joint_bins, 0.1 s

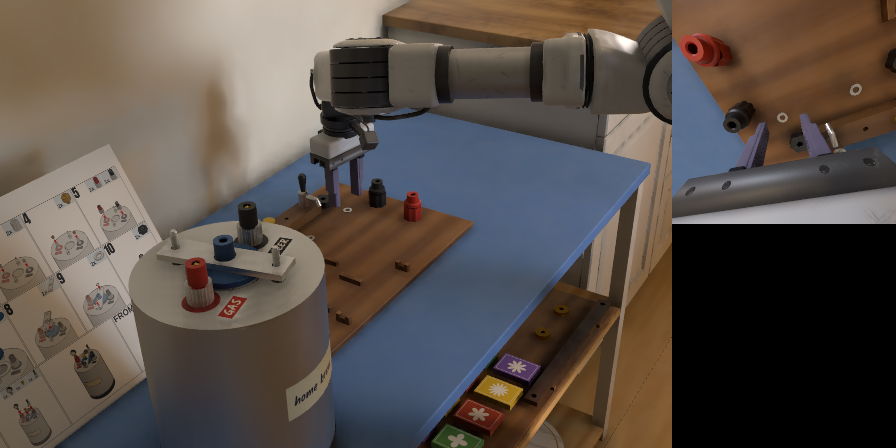R joints -16 88 110 82 88 71 -44, 764 -227 45, -1 0 -100, 38 93 0, 44. Torso joints 632. Base. Camera 215 1001 776, 36 -78 -51, -92 -39 -5

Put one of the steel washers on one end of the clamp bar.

129 126 129 127 129 127 128 65 128 128 128 128
